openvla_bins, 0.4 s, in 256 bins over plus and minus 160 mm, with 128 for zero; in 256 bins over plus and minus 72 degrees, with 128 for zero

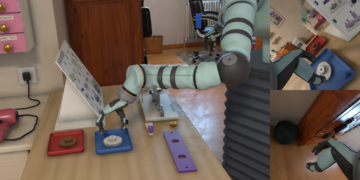R 422 -237 1806, 6 94 34, -61 -23 76, 34, tips 13 16 104, 20 63 106, 5 63 105. L -75 130 1070, 5 94 33, 98 -11 14, 53, tips 13 -6 105, 20 -72 105, 6 -72 105. Base. Camera 529, -6 -94 -34

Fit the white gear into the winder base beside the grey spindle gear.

128 128 128 128 128 128 109 128 128 128 128 128 128 128 128 128 128 148 132 128 127 128 77 128 116 128 128 141 128 128 141 128 128 128 128
